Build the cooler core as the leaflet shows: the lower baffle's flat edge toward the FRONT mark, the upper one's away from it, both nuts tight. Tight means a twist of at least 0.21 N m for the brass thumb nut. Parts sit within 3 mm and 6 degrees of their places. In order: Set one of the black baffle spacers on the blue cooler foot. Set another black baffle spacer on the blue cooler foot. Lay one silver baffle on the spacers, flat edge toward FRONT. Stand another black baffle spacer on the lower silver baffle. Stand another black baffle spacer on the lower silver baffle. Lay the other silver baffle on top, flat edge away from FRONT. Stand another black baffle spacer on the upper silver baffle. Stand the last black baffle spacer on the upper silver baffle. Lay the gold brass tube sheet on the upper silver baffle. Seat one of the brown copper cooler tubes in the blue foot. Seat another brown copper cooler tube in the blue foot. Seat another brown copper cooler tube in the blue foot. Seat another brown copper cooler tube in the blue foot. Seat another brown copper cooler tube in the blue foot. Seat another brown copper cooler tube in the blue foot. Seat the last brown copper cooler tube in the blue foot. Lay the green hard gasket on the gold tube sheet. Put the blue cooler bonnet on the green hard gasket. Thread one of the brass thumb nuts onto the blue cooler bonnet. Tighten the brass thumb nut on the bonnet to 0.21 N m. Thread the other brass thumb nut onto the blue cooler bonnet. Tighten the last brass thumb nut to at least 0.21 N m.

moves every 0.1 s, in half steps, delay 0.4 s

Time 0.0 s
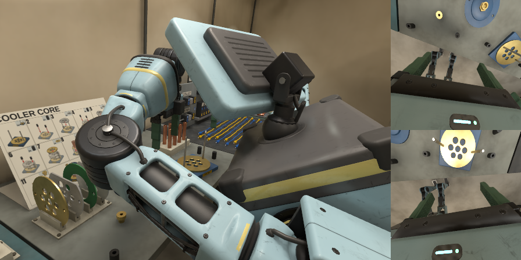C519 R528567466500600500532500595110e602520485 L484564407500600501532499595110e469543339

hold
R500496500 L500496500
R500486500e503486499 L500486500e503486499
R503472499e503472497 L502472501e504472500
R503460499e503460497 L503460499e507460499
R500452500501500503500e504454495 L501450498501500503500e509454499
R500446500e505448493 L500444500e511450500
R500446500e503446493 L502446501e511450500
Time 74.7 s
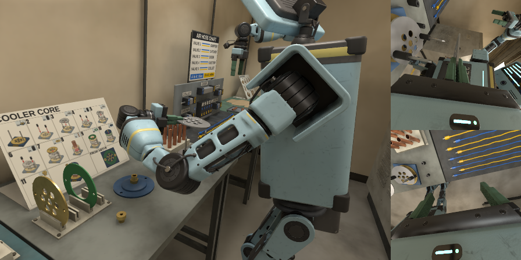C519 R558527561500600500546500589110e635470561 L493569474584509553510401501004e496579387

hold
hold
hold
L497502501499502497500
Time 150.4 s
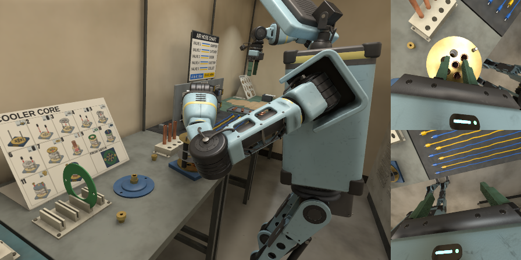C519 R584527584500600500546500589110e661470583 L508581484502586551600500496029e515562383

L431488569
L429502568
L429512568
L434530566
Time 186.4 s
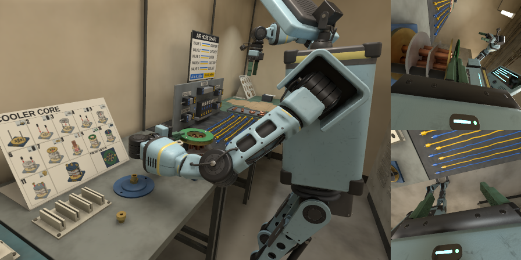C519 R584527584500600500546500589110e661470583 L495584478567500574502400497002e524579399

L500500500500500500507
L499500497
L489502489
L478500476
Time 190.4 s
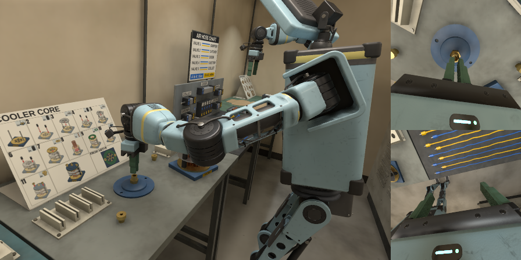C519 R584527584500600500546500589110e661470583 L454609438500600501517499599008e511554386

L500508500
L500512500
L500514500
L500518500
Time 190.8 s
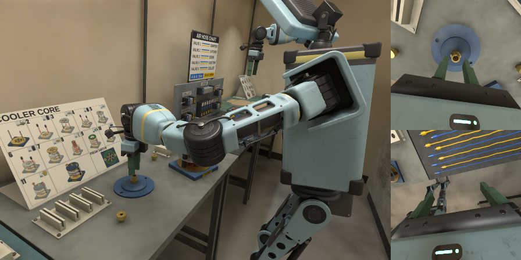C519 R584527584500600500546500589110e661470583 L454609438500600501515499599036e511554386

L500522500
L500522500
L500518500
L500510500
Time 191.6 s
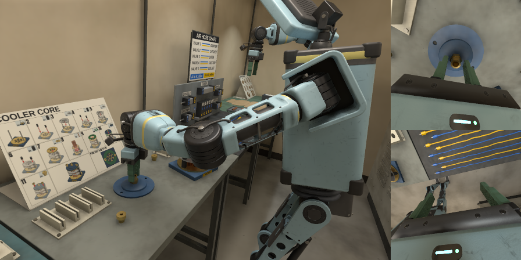C519 R584527584500600500546500589110e661470583 L454616438500600501515499599036e511557387

hold
hold
L500498500
L500486500
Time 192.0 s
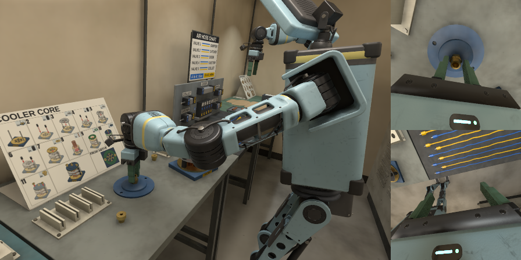C519 R584527584500600500546500589110e661470583 L454617438500600501515499599027e512557387

L500466500
L500434500
L502410501
L502398505
L507396509
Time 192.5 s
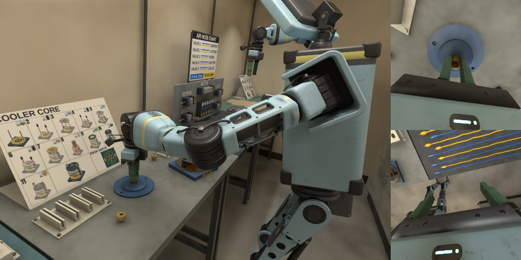C519 R584527584500600500546500589110e661470583 L454616438500600500515500599020e511557387

L514398514500502500500
L519402521e486460503
L529406534500504500500e483448504
L540416545501506498500e484440507
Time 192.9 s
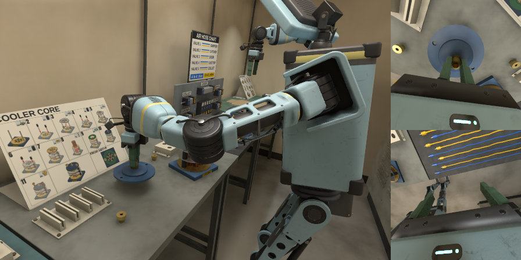C519 R584527584500600500546500589110e661470583 L454599438500600501515499599020e510551385

L553434554501506498500e485440509
L560450564500508500500e488446514
L566472571500508500500e488460523
L571482575500508500500e489472532
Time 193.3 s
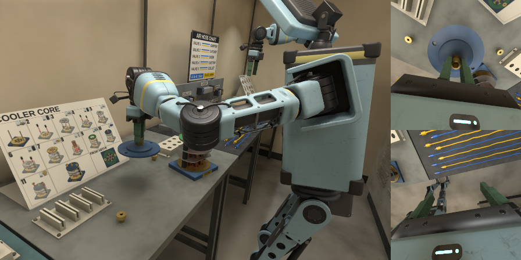C519 R584527584500600500546500589110e661470583 L458578443499600501517499599020e506542385

L573492575501510498500e490488541
L570496576501510498500e489488547
L570498576500510500500e490482550
L571500575500510500500e492488555
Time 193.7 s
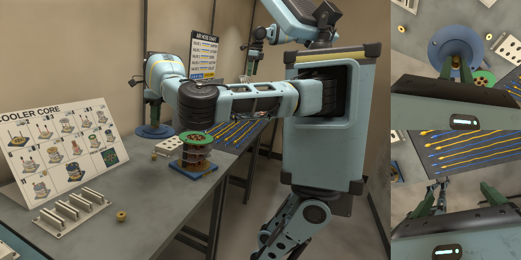C519 R584527584500600500546500589110e661470583 L471567456500600501522499597020e504531388

L567508569500508500500e496502557
L559518561500506500500e499510554
L536528539500504500500e500514532
L514528514
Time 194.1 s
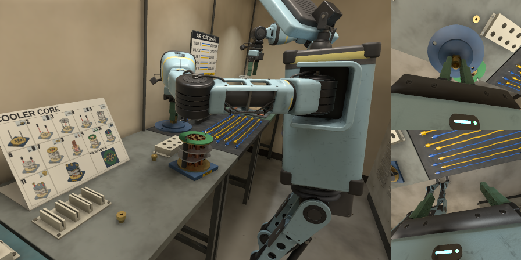C519 R584527584500600500546500589110e661470583 L487566473500600500529500596020e501527399

L502518501
hold
hold
hold
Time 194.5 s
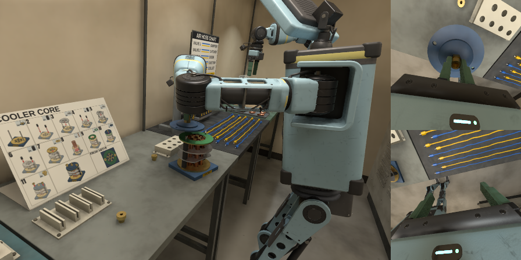C519 R584527584500600500546500589110e661470583 L499570485500600500534500594020e501529409

L516500493
L531500487
L541500484
L539500484
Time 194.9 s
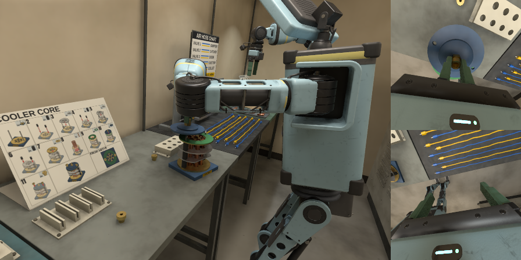C519 R584527584500600500546500589110e661470583 L499572486500600501534499594020e501530409

L531502489
L518502494
L510506498
L503508499
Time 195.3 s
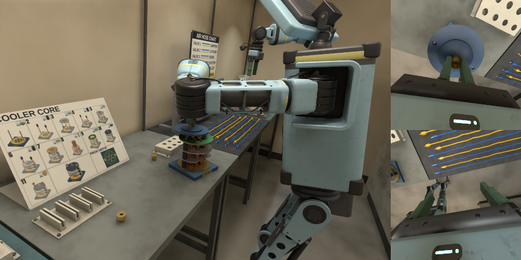C519 R584527584500600500546500589110e661470583 L505573483500600501534499594020e501531407

L500512500
L500512500
L500508500
hold
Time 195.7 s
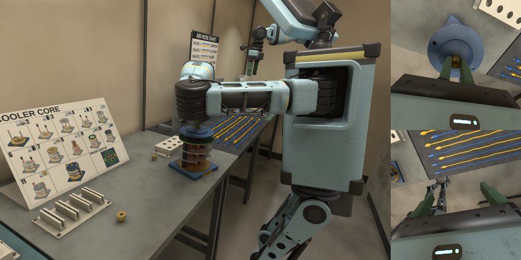C519 R584527584500600500546500589110e661470583 L509574482500600501534499594020e501532406

hold
hold
L500502500
L500508500
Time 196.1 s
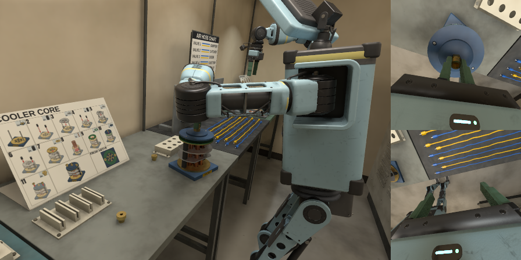C519 R584527584500600500546500589110e661470584 L509577482500600501534499594020e501533406

L500512500
L500510500
hold
hold
hold
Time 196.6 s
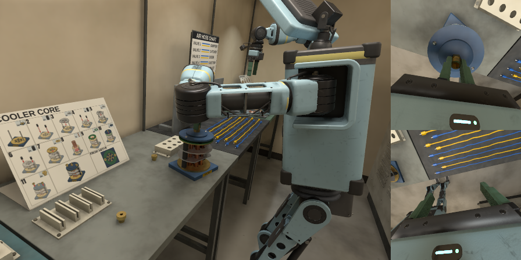C519 R584527584500600500546500589110e661470583 L509578482500600500534499594020e501534405

L502500501500502500522
hold
hold
hold
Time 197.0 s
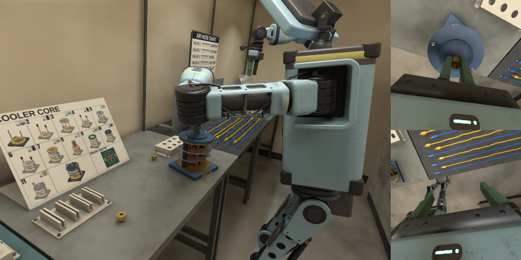C519 R584527584500600500546500589110e661470583 L509579482500600501534499594020e502535405

L500494500
L500480500
L486466503500494500500
L459456511500486500500
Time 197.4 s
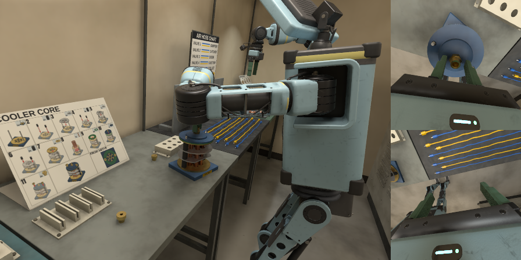C519 R584527584500600500546500589110e661470583 L509579482500600501535499594042e502535405

L432464517500478500500
L412484524500470500500e498480525
L405502526500466500500e500486532
L402506527500466500500e501492539
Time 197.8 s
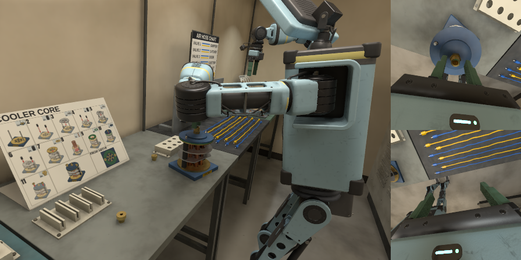C519 R584527584500600500546500589110e661470583 L507574482500600501532499595042e501533406

L408522525499468502500e502502542
L417548524501472503500e505514541
L431572519501478503500e506526537
L449586514501484503500e509534532
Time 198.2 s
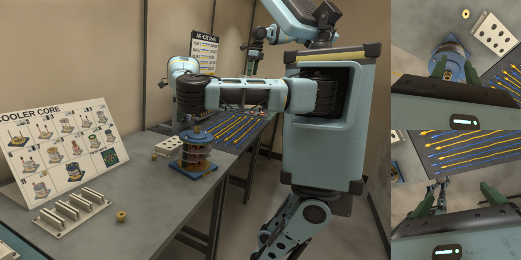C519 R584527584500600500546500589110e661470583 L488571487501600500510499600042e501529411

L464596509499486502500e510540528
L471600507501490503500e513542527
L475602507502492501500e515544528
L478596506502492501500
